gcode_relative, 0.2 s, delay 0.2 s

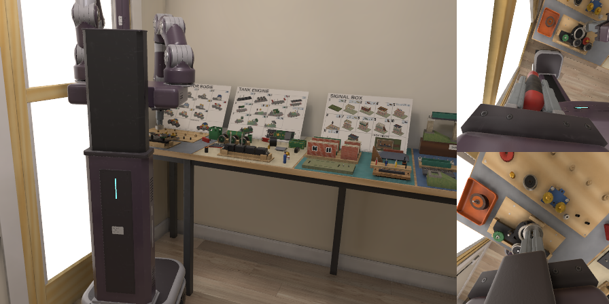R 412 -10 101, 17 8 -98, 47 -88 1, 4. L 264 237 358, -1 0 -100, -13 -99 0, 30. Base. Camera -1618 -545 507, 96 8 -26, 9 -100 3

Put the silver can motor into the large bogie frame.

T1 G91 G1 X-0.6 Y0.1 Z-8.5 A0.0 B0.0 C0.0 S0.0
T2 G91 G1 X-0.3 Y0.0 Z0.1 A0.0 B0.0 C0.0 S20.6
